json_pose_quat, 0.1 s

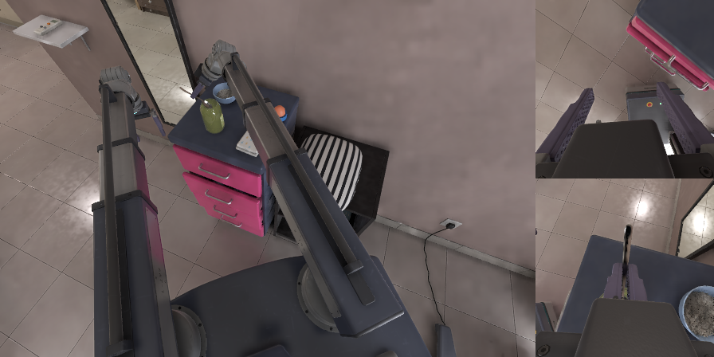R 842 19 167, 31 55 -78, 87 -50 0, 6. L 733 210 114, 0 0 -100, 0 -100 0, 80. Camera 27 -20 799, 50 -16 -85, -30 -95 0
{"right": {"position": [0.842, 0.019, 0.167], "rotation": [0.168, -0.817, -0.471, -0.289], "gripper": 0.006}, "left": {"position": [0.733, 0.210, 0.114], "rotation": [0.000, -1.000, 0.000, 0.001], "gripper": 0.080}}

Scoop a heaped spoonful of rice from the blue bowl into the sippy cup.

{"right": {"position": [0.842, 0.019, 0.170], "rotation": [0.170, -0.815, -0.470, -0.294], "gripper": 0.000}}
